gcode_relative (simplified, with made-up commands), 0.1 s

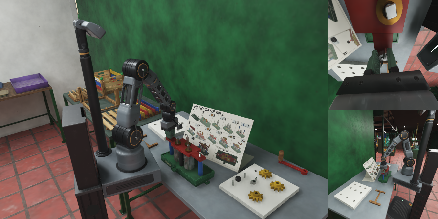R 333 164 168, 1 0 -100, -90 -43 -1, 20. Base. Camera -99 -1101 918, 28 87 -40, 94 -33 -7

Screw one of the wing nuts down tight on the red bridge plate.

G91 G1 X0.0 Y0.0 Z0.0 A0.2 B0.1 C-11.7 S12.5
